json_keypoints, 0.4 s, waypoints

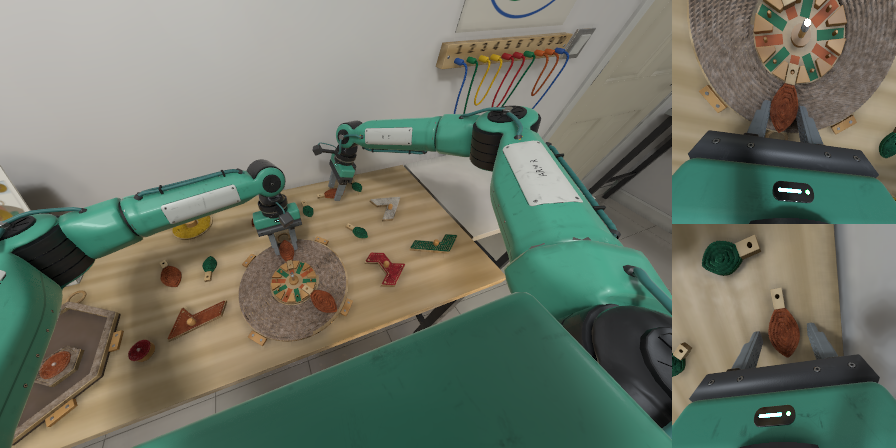R 716 -225 817, 0 26 -97, 100 -4 -1, 66. L 519 -14 828, -25 -1 -97, -4 100 0, 39. Base. Camera 130 -27 1342, 62 -22 -75, -33 -94 0
{"right": {"points": [715.2, -255.6, 932.7, 672.5, -223.2, 816.9, 758.9, -226.7, 816.4]}, "left": {"points": [548.6, -12.7, 944.1, 517.8, 16.1, 827.8, 520.2, -43.4, 827.7]}, "base": [0.0, 0.0, 0.000]}

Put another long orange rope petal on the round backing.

{"right": {"points": [715.4, -255.8, 932.5, 687.2, -224.0, 816.7, 744.6, -226.3, 816.3]}, "left": {"points": [549.0, -12.2, 944.2, 517.6, 30.1, 828.1, 521.0, -56.3, 827.9]}}
